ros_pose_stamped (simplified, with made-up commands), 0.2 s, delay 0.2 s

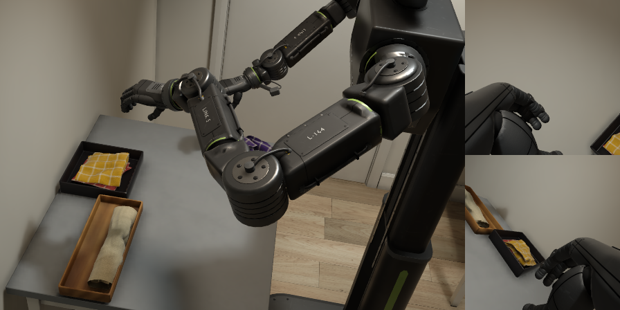R 420 -256 167, 31 21 -93, 83 42 37, 31, tips 13 18 104, 18 61 105, 3 61 105, -10 61 102, -24 63 92. L 557 79 370, 33 -22 -92, -90 22 -37, 35, tips 13 -15 104, 18 -63 105, 3 -63 105, -11 -64 102, -23 -65 92. Base. Camera 286 1093 1111, 5 -78 -63, -98 -15 11
right_pose: {position: {x: 0.4202, y: -0.2557, z: 0.1672}, orientation: {x: 0.510, y: 0.839, z: 0.171, w: 0.081}}
right_gripper: {position: 0.0308}
right_thumb: {thumb_x: 0.0127, thumb_y: 0.0176, thumb_z: 0.1043}
right_index: {index_x: 0.0177, index_y: 0.0609, index_z: 0.1051}
right_middle: {middle_x: 0.0032, middle_y: 0.0610, middle_z: 0.1052}
right_ring: {ring_x: -0.0104, ring_y: 0.0615, ring_z: 0.1024}
right_little: {little_x: -0.0235, little_y: 0.0628, little_z: 0.0918}
left_pose: {position: {x: 0.5572, y: 0.0790, z: 0.3696}, orientation: {x: -0.595, y: 0.778, z: -0.192, w: 0.064}}
left_gripper: {position: 0.0351}
left_thumb: {thumb_x: 0.0127, thumb_y: -0.0154, thumb_z: 0.1043}
left_index: {index_x: 0.0178, index_y: -0.0631, index_z: 0.1052}
left_middle: {middle_x: 0.0033, middle_y: -0.0630, middle_z: 0.1051}
left_ring: {ring_x: -0.0106, ring_y: -0.0639, ring_z: 0.1023}
left_little: {little_x: -0.0231, little_y: -0.0655, little_z: 0.0920}
base: {forward: 0.0000, left: 0.0000, turn_left: 0.000}

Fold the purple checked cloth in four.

right_pose: {position: {x: 0.3115, y: -0.3123, z: 0.1125}, orientation: {x: 0.658, y: 0.751, z: 0.057, w: -0.001}}
right_thumb: {thumb_x: 0.0127, thumb_y: 0.0180, thumb_z: 0.1043}
right_middle: {middle_x: 0.0033, middle_y: 0.0602, middle_z: 0.1051}
right_ring: {ring_x: -0.0104, ring_y: 0.0615, ring_z: 0.1023}
right_little: {little_x: -0.0235, little_y: 0.0630, little_z: 0.0918}
left_pose: {position: {x: 0.5573, y: 0.0791, z: 0.3696}, orientation: {x: -0.595, y: 0.778, z: -0.192, w: 0.064}}
left_gripper: {position: 0.0352}
left_thumb: {thumb_x: 0.0128, thumb_y: -0.0152, thumb_z: 0.1043}
left_index: {index_x: 0.0178, index_y: -0.0628, index_z: 0.1052}
left_middle: {middle_x: 0.0032, middle_y: -0.0628, middle_z: 0.1051}
left_little: {little_x: -0.0231, little_y: -0.0653, little_z: 0.0920}
